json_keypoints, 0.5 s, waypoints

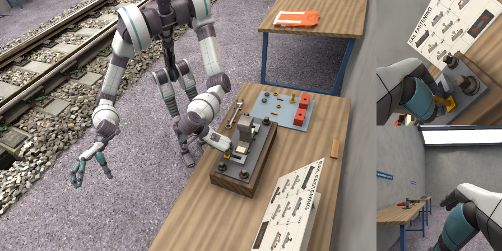R 613 -670 274, 77 -22 -60, 21 -79 57, 119, tips 21 -14 152, 30 130 154, 6 130 155. L 735 -74 167, -13 35 -93, -84 -53 -8, 2, tips 21 -42 153, 24 -72 154, 9 -55 79. Base. Camera 1362 -418 1112, -67 20 -71, 44 88 -17
{"right": {"points": [520.4, -642.8, 345.3, 597.9, -614.4, 233.8, 627.7, -724.6, 313.2], "thumb": [21.4, -13.6, 151.9], "index": [29.9, 129.6, 153.6], "middle": [5.8, 130.3, 154.5]}, "left": {"points": [750.6, -116.0, 278.7, 725.5, -79.9, 166.5, 743.7, -68.4, 168.2], "thumb": [21.4, -41.6, 152.7], "index": [24.2, -71.8, 154.4], "middle": [9.1, -55.4, 78.9]}, "base": [0.0, 0.0, 0.000]}

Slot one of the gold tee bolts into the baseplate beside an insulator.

{"right": {"points": [520.2, -642.8, 346.3, 597.8, -614.5, 234.9, 627.6, -724.6, 314.4], "thumb": [21.2, -13.5, 151.9], "index": [30.0, 129.5, 153.6], "middle": [5.7, 130.2, 154.5]}, "left": {"points": [773.9, -100.5, 277.6, 749.4, -64.2, 165.4, 766.3, -53.6, 166.9], "thumb": [22.5, -55.3, 148.2], "index": [26.2, -58.8, 150.4], "middle": [9.1, -55.4, 78.8]}, "base": [-0.1, 0.2, 0.000]}
